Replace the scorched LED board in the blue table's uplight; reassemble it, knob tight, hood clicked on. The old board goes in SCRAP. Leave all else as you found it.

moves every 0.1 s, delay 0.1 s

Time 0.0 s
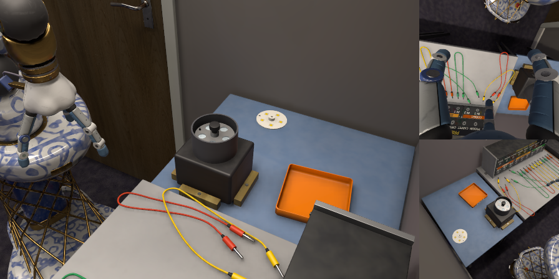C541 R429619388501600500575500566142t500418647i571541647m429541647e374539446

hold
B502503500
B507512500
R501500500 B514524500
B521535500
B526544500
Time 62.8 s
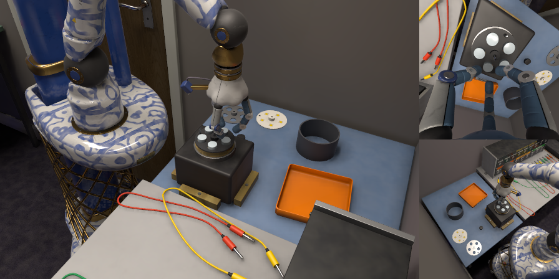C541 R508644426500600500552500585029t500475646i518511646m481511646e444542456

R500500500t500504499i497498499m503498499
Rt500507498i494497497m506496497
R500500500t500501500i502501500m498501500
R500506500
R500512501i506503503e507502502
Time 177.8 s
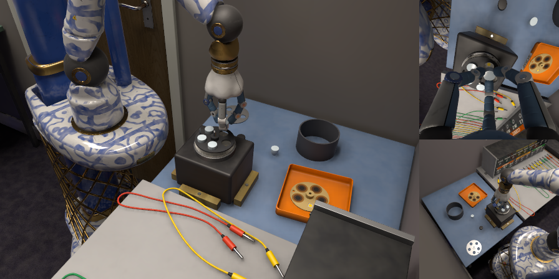C541 R507646435501600500580499439018t500483646i516509646m486508646e443541462

R501515501
R501509500
hold
hold
hold
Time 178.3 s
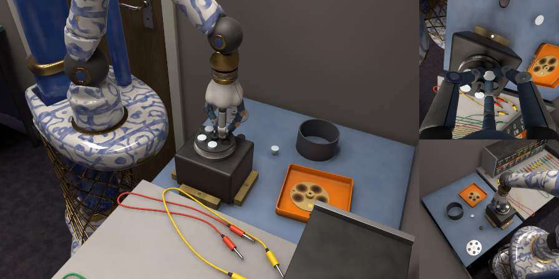C541 R507650435501600500580499440018t500483646i516509646m486508646e445542462

hold
hold
R500500501
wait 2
Rt500506497m506496497
hold
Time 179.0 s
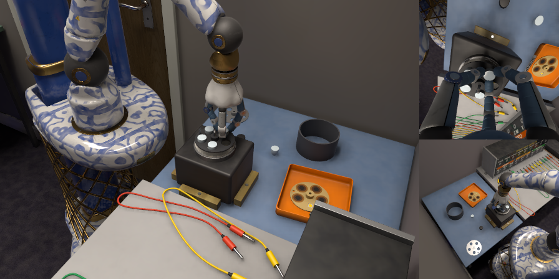C541 R507650435501600500580499440018t500483646i516509646m486508646e445542462

Rt500505498i494497497m504497498
Rt500502499i498499499m502499499
Rt500499500i501500500m500501500
Rt500498500i501500500m499501500
Rt500498500i502501500m498501500
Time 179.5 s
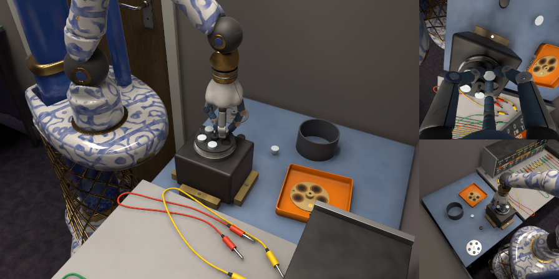C541 R507650435501600500580499440021t500482646i517509647m485509646e445542462

Rt500498500i502501500m498501500
Rt500498500i502501500m498501500
Rt500498500
R499498500
R499489500
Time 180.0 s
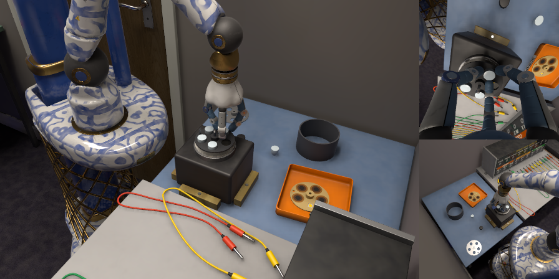C541 R507650435501600500580499440026t500479646i519511647m482510646e445542462

R502480501500501500500t500499500
R513474506500503500500m499500500
R526474513500505500500
R538484519500507500500e522507510
R546494523500508500500
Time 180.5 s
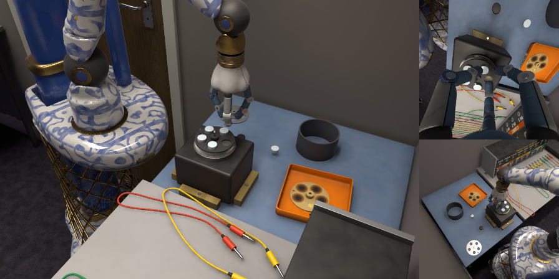C541 R514639439501600500576499435027t500478646i519511647m481511646e446543464

R550502525500509500500
R548508524500509500500
R543520521500509499500
R536533518500509499500
R526544513500509499500
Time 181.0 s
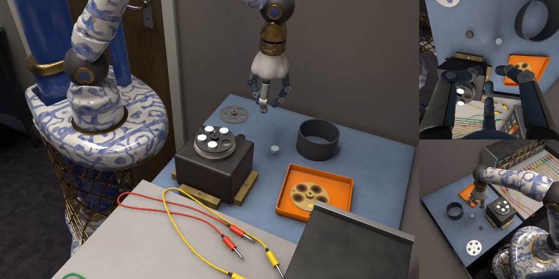C541 R539644451500600500565500424028t500478646i519511647m481511646e467553470

R517551509500509499500
R509554505500509499500
R504552502500509499500
R501543500500508499500
R500530499500506499500
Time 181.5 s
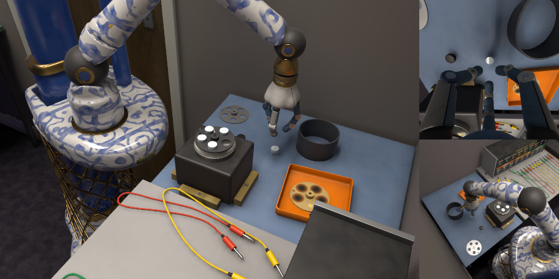C541 R545670455500600500551500414028t500478646i519511647m481511646e480565472

R499515499500503499500
R499505500
hold
hold
R500508500
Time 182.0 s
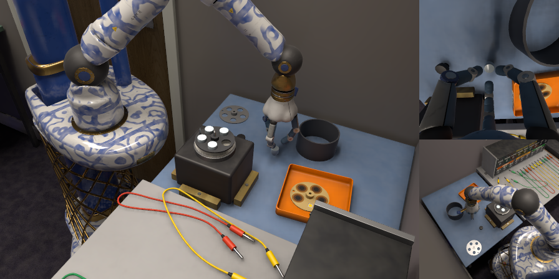C541 R545676455500600500548500412028t500478646i519511647m481511646e481566472

R500516500
R500517500
R499513500
R499507500
hold
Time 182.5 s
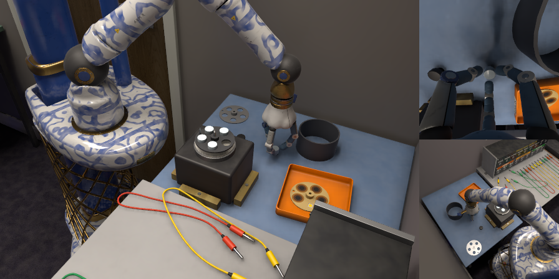C541 R545683455500600500548500412028t500478646i519511647m481511646e484569471

hold
Rt500502500i497499500m502499500
Rt500505500i495498500m503498500
Rm503498500
Rt500505500i495497500m504498500
Rt500505500i499499499m500501500
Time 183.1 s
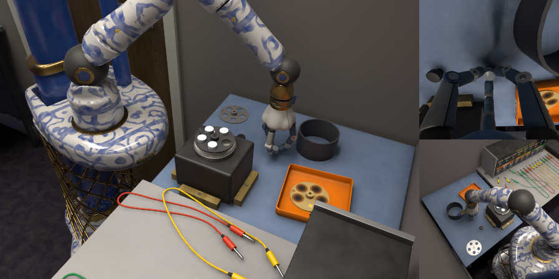C541 R545683455501600500548499412020t500482647i516509647m483509647e484569471

Rt500502499i496497498m503499499
Rt500505497i492495495m507496496
Ri490494495m509494496
Rt500505497m508495496
hold
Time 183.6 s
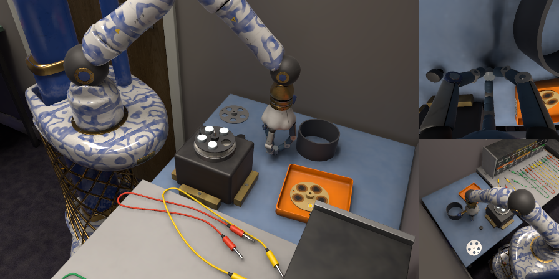C541 R545683455501600500548500412018t500483646i515508646m484508646e484569471

hold
R500489499i492496497
R500477499
R500462500
R500451500e481480504
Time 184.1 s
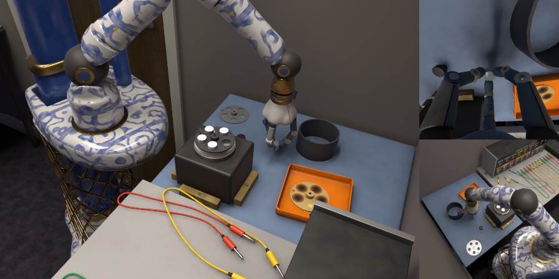C541 R545674455501600500548499412018t500483646i515508647m484508646e480565471

R498445499e478479503
R495445497e478480499
R490446492e476479496
R484450487e474480494
R475458480e471480492
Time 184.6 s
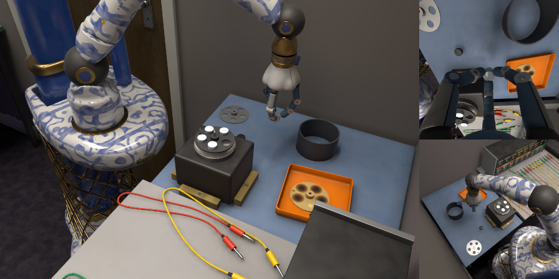C541 R541646452501600500548499412018t500483646i515508647m484508646e467553471

R467467474
R460481469
R457493467
R456499465
R457503467
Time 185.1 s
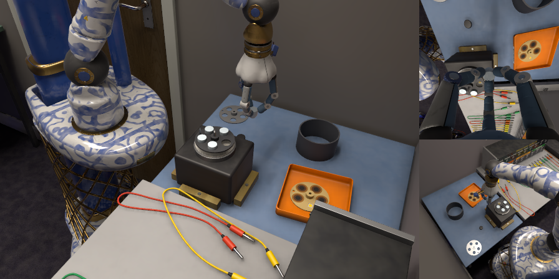C541 R521637435501600500548499412018t500483646i515508647m484508646e450544465

R463513472
R471522478
R485524488
R495520496
R499517500500500500500
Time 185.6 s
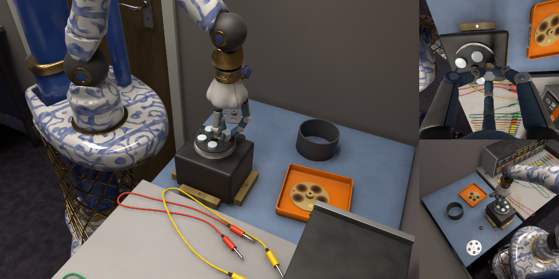C541 R509646426501600500548499412018t500483646i515508647m484508646e447543462

R499514500
R500508499
hold
R500500500
hold
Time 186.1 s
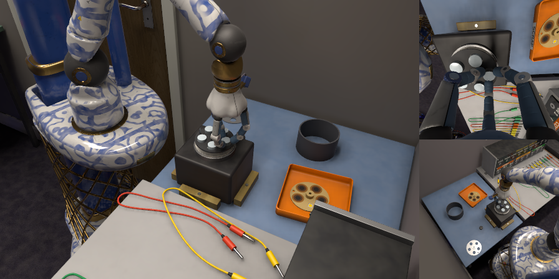C541 R509650426501600500548499412018t500483646i515508647m484508646e449544461

Rt500504499i493497497m506497498
Rt500501499i498499499m502499499
Rt500499500i501500500m499500500
Rt500499500i501501500m499501500
Rt500498500i502501500m498501500
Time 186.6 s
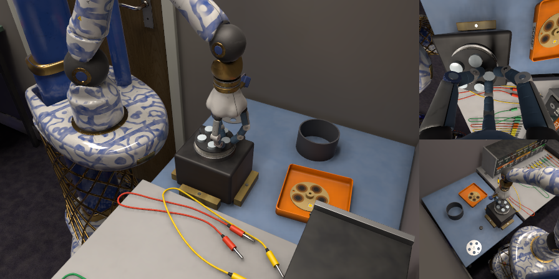C541 R509650426501600500548499412021t500482646i516509647m483509646e449544461

Rt500498500i502501500m498501500
Rt500498500i502501500
Ri503502500m500501500
R500498500
R500491500
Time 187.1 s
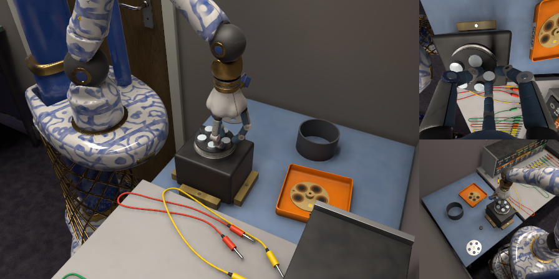C541 R509650426501600500548499412026t500480646i519511647m482510646e449544461

R500482500t500499500
R500477500m499500500
R500478500t500499500
R500487500
hold
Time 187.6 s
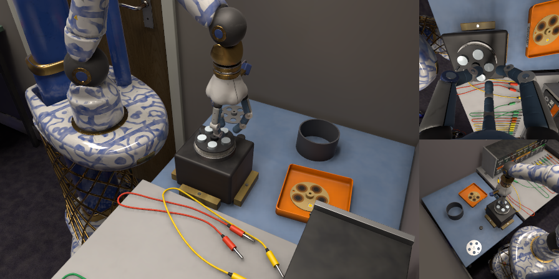C541 R508640426501600500548499412028t500479646i520511647m481511646e444542462

Rt500499500
hold
Rm500501501
Rt500491503i507504502m493505503
Rt500473506i524514505m476514506
Rt500455504i540523503m459523503
Rt500454498i543525497m456525497
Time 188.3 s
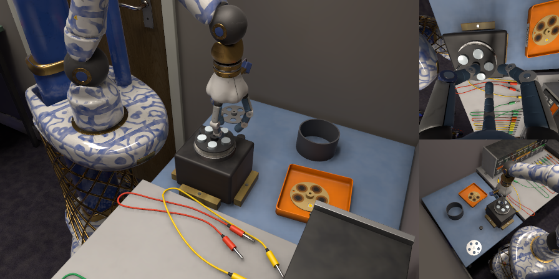C541 R509640426501600500548499412061t500461651i533519651m467519652e444542462

Rt500466494i531518494m469518494
hold
hold
hold
Rt500499500
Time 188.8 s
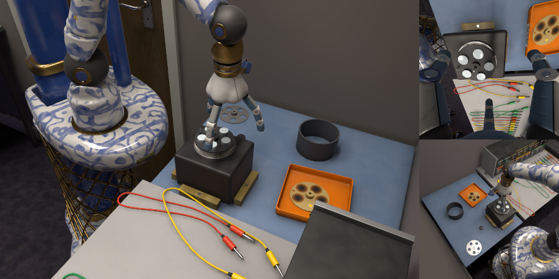C541 R509640426501600500548499412142t500419647i571541647m430541647e444542462

hold
R500499502t500506500i497498500m502499500
R501497509500495500500t500512500i492495500m507496500
R502494518500490500500t500512500i489494500m510494500
R504495532500484500500t500510500i490494500m509495500
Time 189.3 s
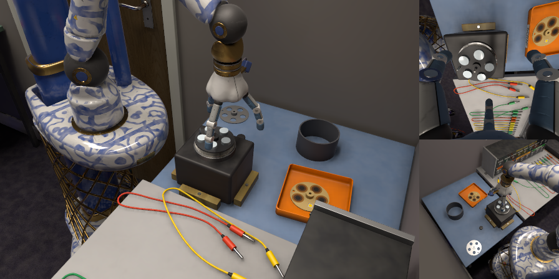C541 R509640428501600500552499415134t500427647i565538647m434538647e443542462

R506497543500480500500t500506500i490494500m509495499
R507499549500478500500t500505500i490494500m509495500
R506500551500478501500t500504500i490494500m509495500
R506500552501479501500t500505500i490494500m510494500
R507500552501479500500t500507500i490494500m510495500
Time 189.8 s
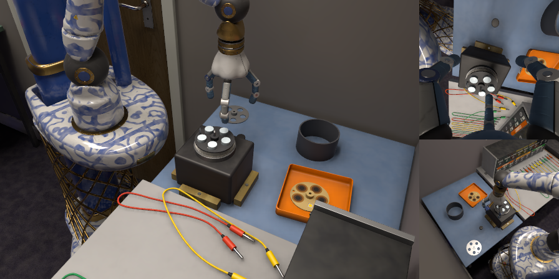C541 R512639452500600499580499439104t500437647i550529647m448530647e440541466

R507500551501479500500t500508500i490494500m510494500
R507500551501478500500t500508500i490494496m510494499
R507503551501478500500t500508500i490494492m510494495
R506508550500478500500t500508500i489494488m510494491e511504515
R506516548500478500500t500508499i490494489m511494487e515506518
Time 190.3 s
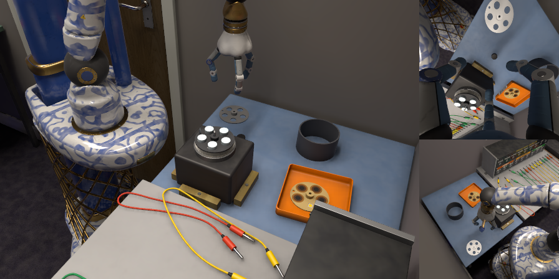C541 R515640480500600500597500475072t500449647i534519641m464521644e443542472

R506523545501478500500t500511494i490495493m510494490
R505531538501479500500t500512490i492495497m509495494
R504539531501478499500t500512488i496498499m507496498
R502545521501478499500t500512491i497498500
R501549513501479500500t500509495
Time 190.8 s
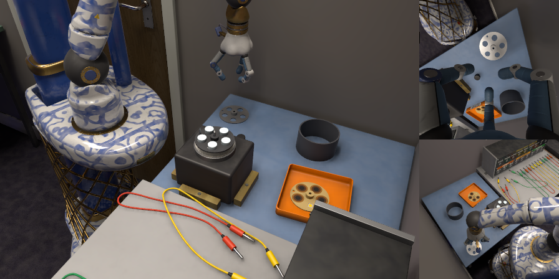C541 R518656500500600500599500516041t500466636i522513632m478513632e455548481

R501550506500479500500t500507498
R500549502500479500500t500505499
R499538501501482499500t500495503i497498499m503498499
R499526500501486499500t500502500i499500500m501500500
R500513499
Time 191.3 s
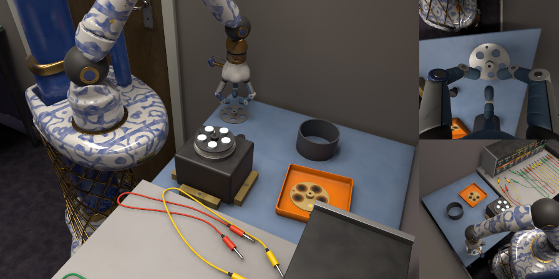C541 R518679503500600500587500549033t500472634i520511632m480511632e468556484

R500504499500498500500
hold
Ri501500500
R500501500500499500500
R500510500500497500500
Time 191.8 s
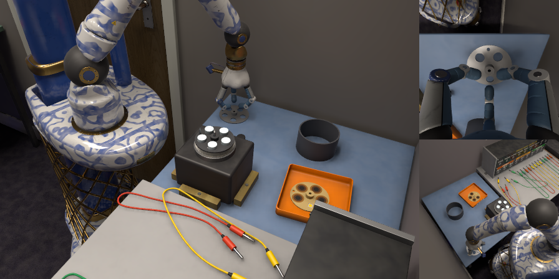C541 R518681503501600500585500553030t500476632i520512632m480512632e469557484

R500518500500496500500
R500519500
R499515500
R499509500
hold
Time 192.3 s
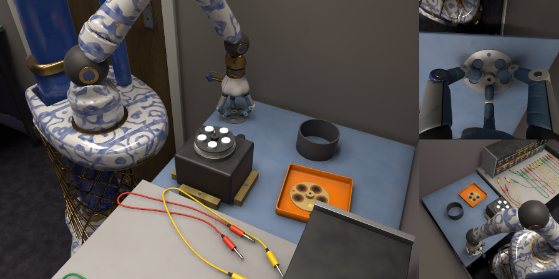C541 R518689503500600500583500556030t500476632i520511632m480512632e473561485

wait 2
Rt500505500i496498500m504497500
hold
Ri496498500
Rt500504500i496498500m504498500
Ri496498500m504498500
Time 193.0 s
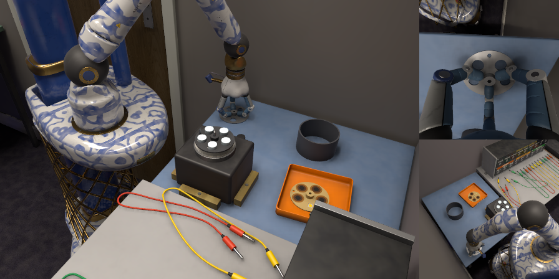C541 R518690503501600500583500556022t500481632i517510632m484509632e473561485

Rt500503500i496498500m504498500
Rt500500499i498499499m501499499
Rt500502498i496498497m504498497
Rt500504497i493496495m506496495
Ri493496495m507496495
Rm506497496
hold
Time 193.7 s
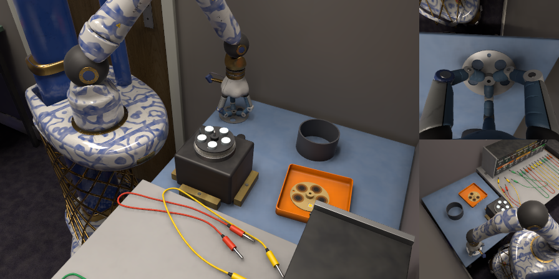C541 R518690503500600500583500556017t500483632i514508632m486507632e473561485

hold
R500489500
R500478500
R500464500
R500454499
R500447498
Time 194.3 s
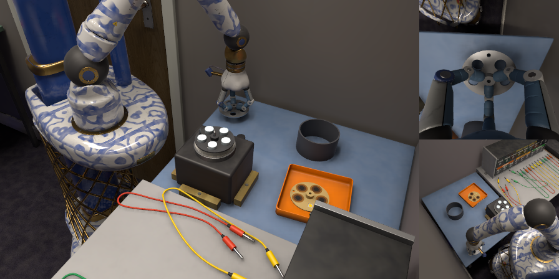C541 R518678503501600500583499556017t500483632i514508632m486508632e465554482

R499446495
R498449488500501500500
R496451481
R494457471500501501500
R492464463
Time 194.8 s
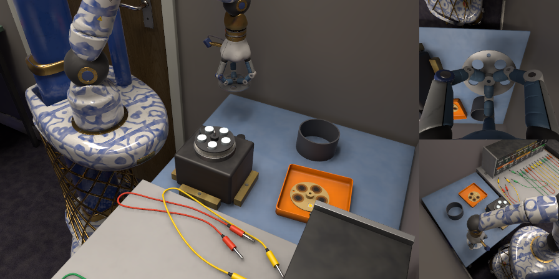C541 R516651497502600500583499555017t500483632i514508632m486508632e449544474

R490475456
R489483451
R488492448
R488497447500501500500
R488499447
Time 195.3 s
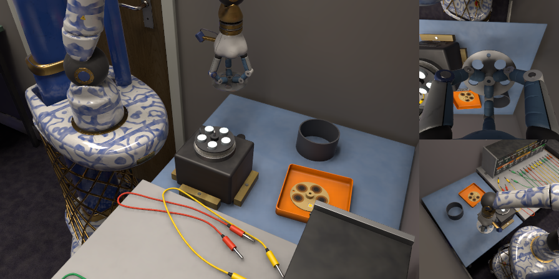C541 R511641472501600500584499555017t500483632i514508632m486508632e438540466

R488500447499501501500
R488500448499501501500
R488500447
R488501448
R489503451499501500500
